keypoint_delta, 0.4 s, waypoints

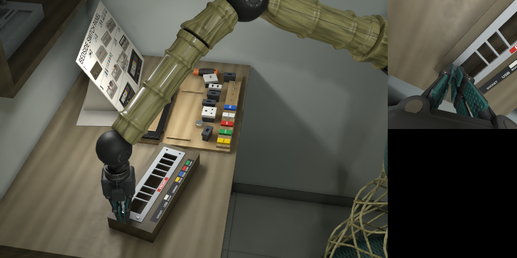R -189 1022 841, 0 100 -1, 100 0 7, 8. Base. Camera 1868, 0 65 76, 100 0 0

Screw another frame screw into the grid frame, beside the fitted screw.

R494502503513500518487500486 B500500500
